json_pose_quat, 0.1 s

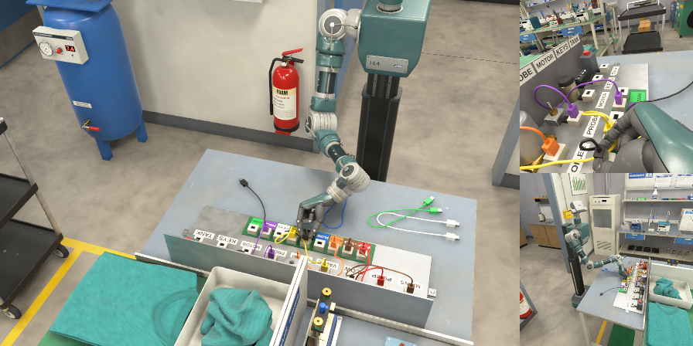R 635 -104 856, 72 -1 -70, -4 -100 -2, 4, tips 15 33 124, 17 60 126, 7 45 63, -10 43 56, -22 42 51. Base. Camera 1566 137 2003, -68 -28 -68, -33 94 -5
{"arm": {"position": [0.635, -0.104, 0.856], "rotation": [0.003, -0.921, 0.022, -0.389], "gripper": 0.004, "thumb": [0.015, 0.033, 0.124], "index": [0.017, 0.060, 0.126], "middle": [0.007, 0.045, 0.063], "ring": [-0.010, 0.043, 0.056], "little": [-0.022, 0.042, 0.051]}, "base": [0.000, 0.000, 0.000]}

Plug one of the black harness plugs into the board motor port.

{"arm": {"position": [0.634, -0.104, 0.853], "rotation": [0.004, -0.922, 0.021, -0.386], "gripper": 0.000, "thumb": [0.019, 0.067, 0.108], "index": [0.022, 0.026, 0.108]}}
